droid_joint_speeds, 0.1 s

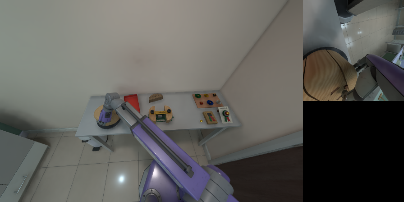R joints -64 92 111 31 -79 -165, 254 643 136, 12 76 -63, -77 -32 -54, 67, tips 17 5 122, 21 89 123, 4 85 123, -13 78 119, -27 78 107. Torso joints 616. Base. Camera 26 198 789, 58 20 -79, 33 -94 0

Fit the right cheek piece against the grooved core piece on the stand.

[-0.01, 0.17, 0.000, -0.02, -0.14, 0.10, 0.06, -0.004, -0.024, 0.002, 0.003, 0.032, -0.009, 0.000, 0.019, 0.002, 0.000, 0.033, 0.001, -0.005, 0.048, -0.019, 0.000, 0.000, 0.000, 0.00]
